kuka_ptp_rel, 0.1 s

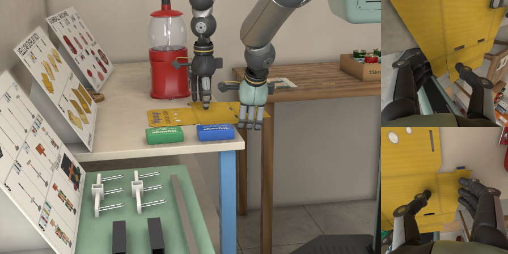R joints 92 17 -115 96 -70 -3 -111, 493 -85 22, 2 -8 -100, 18 -98 8, 55, tips 0 -37 145, 23 36 146, 0 36 146, -23 37 146. L joints 82 51 -121 128 -29 -18 -122, 365 74 14, 9 -52 -85, -4 -85 52, 43, tips 0 32 145, 23 -30 147, 0 -29 147, -23 -31 147. Torso joints 719. Base. Camera 456 1525 460, 5 -95 -31, -100 -4 -3

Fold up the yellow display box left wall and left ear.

R: PTP_REL {A1 -0.01, A2 0.03, A3 -0.01, A4 -0.02, A5 0.03, A6 0.01, A7 -0.06}
R: GRIP(58.3)
L: PTP_REL {A1 1.86, A2 -1.50, A3 0.84, A4 -0.25, A5 -3.14, A6 2.34, A7 2.64}
L: GRIP(43.6)
